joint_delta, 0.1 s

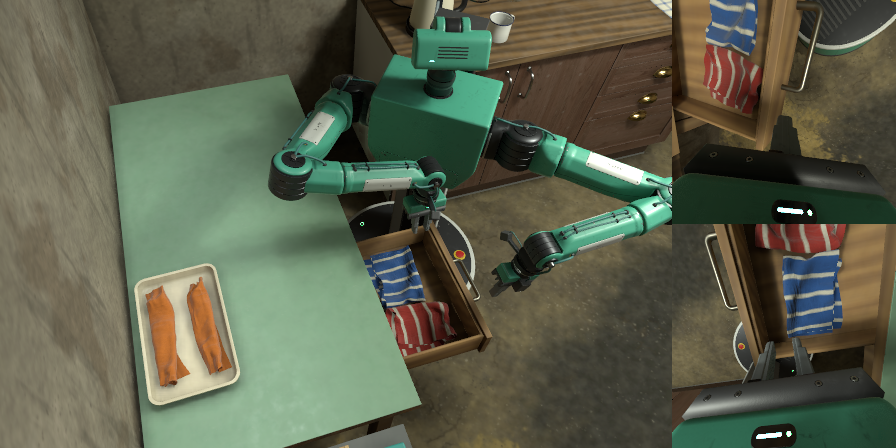R joints 101 3 -97 131 88 -78 89, 283 64 851, 8 6 -99, 63 -78 1, 26. L joints 94 86 -103 138 88 -65 -91, 393 312 817, 15 -30 -94, -60 73 -32, 0. Torso joints 499. Base. Camera 1273 153 2139, -57 -20 -80, -36 93 2

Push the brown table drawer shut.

R500501500500500500499500 L465581479512474577427500
